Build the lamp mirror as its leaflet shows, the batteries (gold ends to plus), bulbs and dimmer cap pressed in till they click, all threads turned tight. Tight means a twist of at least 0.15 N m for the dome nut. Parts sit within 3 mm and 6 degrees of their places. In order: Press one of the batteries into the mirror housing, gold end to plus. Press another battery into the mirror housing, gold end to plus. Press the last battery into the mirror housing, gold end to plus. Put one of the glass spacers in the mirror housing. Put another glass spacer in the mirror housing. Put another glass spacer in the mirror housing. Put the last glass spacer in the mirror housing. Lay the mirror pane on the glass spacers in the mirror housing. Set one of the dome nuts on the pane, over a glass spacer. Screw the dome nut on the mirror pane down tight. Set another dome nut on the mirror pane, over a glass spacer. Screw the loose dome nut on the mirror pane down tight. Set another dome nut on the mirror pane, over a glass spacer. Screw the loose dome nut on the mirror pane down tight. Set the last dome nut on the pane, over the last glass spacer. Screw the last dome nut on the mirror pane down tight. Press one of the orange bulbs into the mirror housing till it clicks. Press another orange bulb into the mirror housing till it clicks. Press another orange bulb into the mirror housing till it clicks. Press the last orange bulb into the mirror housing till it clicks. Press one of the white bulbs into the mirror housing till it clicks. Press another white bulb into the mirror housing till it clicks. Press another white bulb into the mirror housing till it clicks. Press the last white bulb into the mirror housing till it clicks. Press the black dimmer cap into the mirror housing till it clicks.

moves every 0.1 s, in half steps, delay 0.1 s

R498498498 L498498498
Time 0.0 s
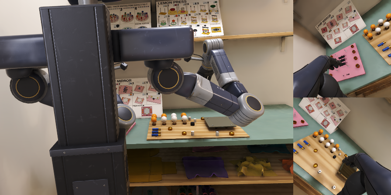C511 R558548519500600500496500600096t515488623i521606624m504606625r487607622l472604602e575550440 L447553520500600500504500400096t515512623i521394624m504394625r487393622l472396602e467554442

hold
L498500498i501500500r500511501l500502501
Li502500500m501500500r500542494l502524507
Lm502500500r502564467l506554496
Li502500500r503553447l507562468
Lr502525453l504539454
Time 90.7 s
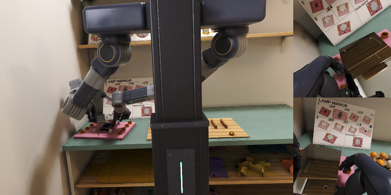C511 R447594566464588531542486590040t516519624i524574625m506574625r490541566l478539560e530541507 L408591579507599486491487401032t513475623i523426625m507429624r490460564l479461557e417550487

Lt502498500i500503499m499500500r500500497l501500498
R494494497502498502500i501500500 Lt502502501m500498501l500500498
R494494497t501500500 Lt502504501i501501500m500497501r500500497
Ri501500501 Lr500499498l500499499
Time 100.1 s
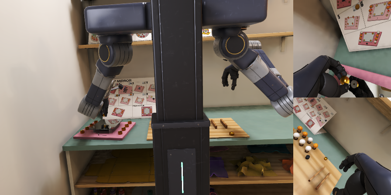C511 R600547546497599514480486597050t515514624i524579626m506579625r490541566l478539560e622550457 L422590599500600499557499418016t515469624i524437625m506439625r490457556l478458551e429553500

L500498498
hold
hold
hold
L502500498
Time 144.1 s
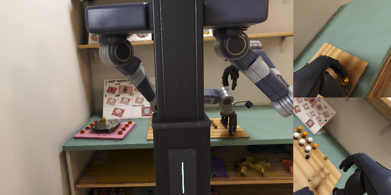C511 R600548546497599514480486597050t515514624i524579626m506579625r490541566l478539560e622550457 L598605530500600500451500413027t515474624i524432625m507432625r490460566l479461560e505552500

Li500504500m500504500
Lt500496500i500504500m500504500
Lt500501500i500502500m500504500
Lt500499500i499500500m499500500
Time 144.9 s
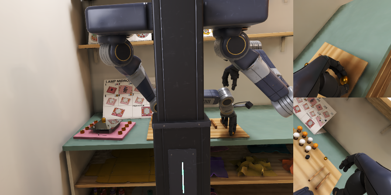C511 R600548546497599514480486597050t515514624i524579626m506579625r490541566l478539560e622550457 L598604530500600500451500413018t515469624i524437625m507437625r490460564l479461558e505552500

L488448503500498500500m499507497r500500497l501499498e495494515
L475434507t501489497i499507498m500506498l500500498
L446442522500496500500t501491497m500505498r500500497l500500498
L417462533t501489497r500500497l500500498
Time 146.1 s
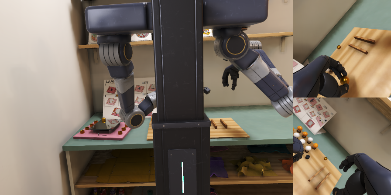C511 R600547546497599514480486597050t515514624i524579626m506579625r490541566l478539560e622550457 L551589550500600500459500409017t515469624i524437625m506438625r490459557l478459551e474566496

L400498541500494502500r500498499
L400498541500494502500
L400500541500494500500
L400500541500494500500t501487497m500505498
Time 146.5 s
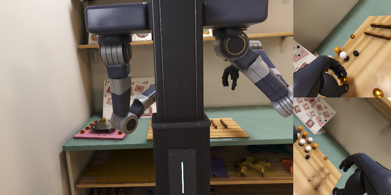C511 R600547546497599514480486597050t515514624i524579626m506579625r490541566l478539560e622550457 L528589559500600500463500407017t515469624i524437625m506438625r490457556l478458551e466569487

L398498541500494500500t502486496m500506498
L398498541502496500500i498508497
L400498541502496502500
L399500539500494502500
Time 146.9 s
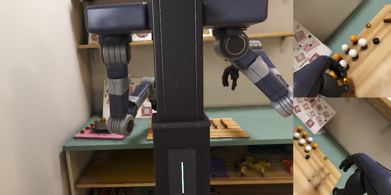C511 R600547546497599514480486597050t515514624i524579626m506579625r490541566l478539560e622550457 L506589568500600500467501406017t515469624i524437625m506438625r490457556l478458551e463570481

L400500541500494500500e483498512
L398498541500494500500
L398498541500494500500
L400498541500494500500
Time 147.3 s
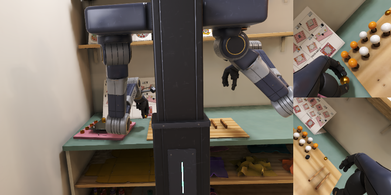C511 R600548546497599514480486597050t515514624i524579626m506579625r490541566l478539560e622550457 L484589577500600500471500404017t515469624i523437625m506438625r490457556l478458551e460570483

L400498541500494500500
L400498541500494500500
L400498541502494502500
L401498538502494502500
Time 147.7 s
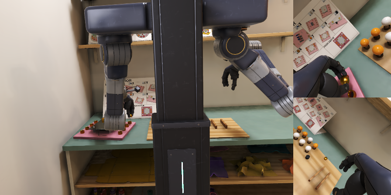C511 R600547546497599514480486597050t515514624i524579626m506579625r490541566l478539560e622550457 L462589587500600500475500403017t515469624i523437625m506438625r490457556l478458551e456568490

L417498533
L436498525
L465498512
hold
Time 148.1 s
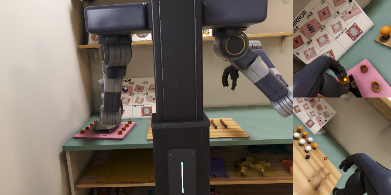C511 R600547546497599514480486597050t515514624i524579626m506579625r490541566l478539560e622550457 L445589594500600500477500403017t515469624i523437625m506438625r490457556l478458551e451564497

L500498498t500488496i499507498m500504498
L500498498t500491498i499506499m500503499
hold
hold
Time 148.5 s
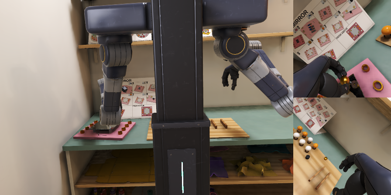C511 R600547546497599514480486597050t515514624i524579626m506579625r490541566l478539560e622550457 L445589594499600500477500403018t515470624i524437625m506437625r490457556l478458551e450564497

L500500498t501490497
hold
hold
hold
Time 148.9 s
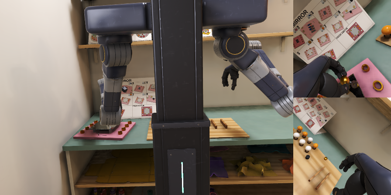C511 R600547546497599514480486597050t515514624i524579626m506579625r490541566l478539560e622550457 L445589594499600500477500403018t515469624i524437626m506437625r490457556l478458551e450564497

L502516498500500498500
L504530500
L504528500
L502518498
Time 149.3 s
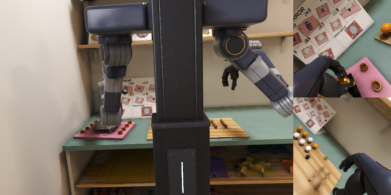C511 R600547546497599514480486597050t515514624i524579626m506579625r490541566l478539560e622550457 L446594594500600500477500403018t515469624i524437626m506437625r490457556l478458551e451564497

L500510498
L500508498
hold
Lm500505498
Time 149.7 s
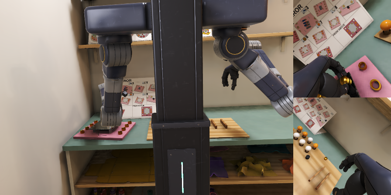C511 R600547546497599514480486597050t515514624i524579626m506579625r490541566l478539560e622550457 L446596594500600500477500403018t514470624i523437626m506437625r490457556l478458551e451565496

Lt502488497i499507498m500506498
Lt502486496i499508497m500506497
L502500498500504500500t503482495i499510497m500508497
L502500498500524500500t504474490i498514495m499512494
L500500496500544500500t504472489
L500500496500554500500t505472489i498515495m499513495
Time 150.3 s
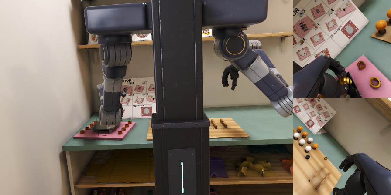C511 R600547546497599514480486597050t515514624i524579626m506579625r490541566l478539560e622550457 L446596594500600501461501408016t514468624i524438625m505438624r490457556l478458551e449563498

L500500498500560500500t504475491i498514495m500512495
L500500498498578500500
L502500498498596500500t503480493i498511496m500509496
L500500498500598500500t501493498i499504499m500503499
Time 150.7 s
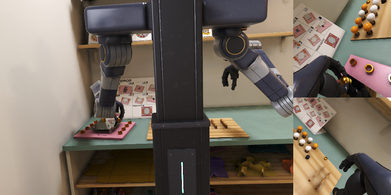C511 R600547546497599514480486597050t515514624i524579626m506579625r490541566l478539560e622550457 L445596594500600500422500437015t515469624i524438625m505439625r490457556l478458551e443558505

L500500496502590500500t499500500i500499500m500499500
L500500496502552500500t499502500i500497500m500497500
L500500498500482500500t499503500i500496500m500496500
L500498498500430500500
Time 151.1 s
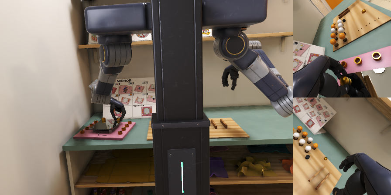C511 R600548546497599514480486597050t515514624i524579626m506579625r490541566l478539560e622550457 L446597594500600500403500474021t514472624i524435625m505436625r490457556l478458551e438547517

L500498498500406500500m500498500
L500498498500394500500
L500498500500390500500m500499500r500501502l500501501
L500498500500390502500m501499500
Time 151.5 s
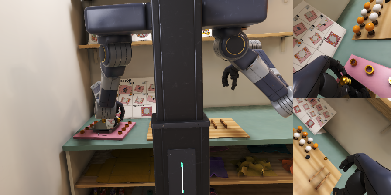C511 R600547546497599514480486597050t515514624i524579626m506579625r490541566l478539560e622550457 L446596594501600499449500414024t514473624i524433625m505434625r490457556l478458551e447561501

L502498500500392502500t501501500r500502506l501502505
L500496500502394502500i499499500r500501504l501501504e562520473
L498496500502396502500e574510494
L500500500500396502500r500500502l500500502e568500513
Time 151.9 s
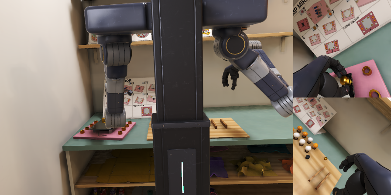C511 R600547546497599514480486597050t515514624i524579626m506579625r490541566l478539560e622550457 L446596594501600500527500404026t515474624i524433625m506434625r490459561l479460555e460566494

L500500500500394502500m500499501
L500500500500392502500t500499500i500501500m500500501r500501505l500501504
L498498500498390502500t500496500i500505500m500504500
L500498500498394502500m500505500
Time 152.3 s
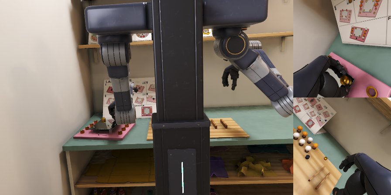C511 R600547546497599514480486597050t515514624i524579626m506579625r490541566l478539560e622550457 L446596594501600500583499444026t515473624i523433625m506433626r490459564l478461558e467564500

L500498500500456502500t500499500i500501500m500501500
L500498498498546500500t501492498i500502499m500503499r500500499l501500499
L500500496498596500500t502483494i499506497m500508496r500500497l501500497
L498498496500608500500t502475491i498511496m500512494
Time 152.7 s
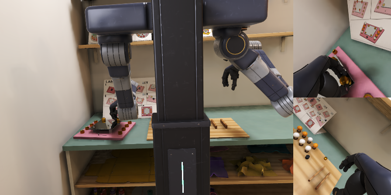C511 R601548546497599514480486597050t515514624i524579626m506579625r490541566l478539560e622550457 L446596594501600500587499450019t516470624i524436625m506436625r490460566l479461559e469562505

L498498498500610500500i498513496r500500497
L498496502502608500500t501477491i498514496m499511495r500500497l501499497e453510471
L500496502502604500500e436500489
L500496500502602500500t501477491i499512496r500500497
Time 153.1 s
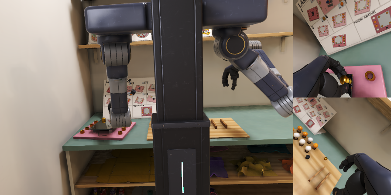C511 R600547546497599514480486597050t515514624i524579626m506579625r490541566l478539560e622550457 L446597594500600499524499403016t516468623i523437625m506438624r490460562l479461555e462566495

L500498500502602498500t501480492i499511496m500509496r500500497l500500498
L500498500502606498500t500481494m501508497l500500498
L500496500500610500500t500483494i498509497m501507497r500499497l500500498
L502496500500610500500l500499498
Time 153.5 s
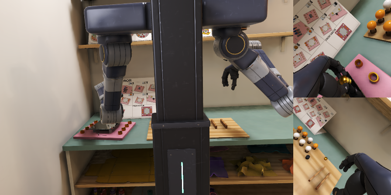C511 R600547546497599514480486597050t515514624i524579626m506579625r490541566l478539560e622550457 L445597594499600499439499421016t515469624i524437625m506438624r491460558l479460553e447560504

L502496498502606498500t500490497i499505498m500504498r500500499l500500499
L502496498502596498500t500499500i501500500m499500500r500501501l500500501
L502496498502586500500t500501500i501499500m499499500
L502496498500554500500t500502500i500497500m500497500
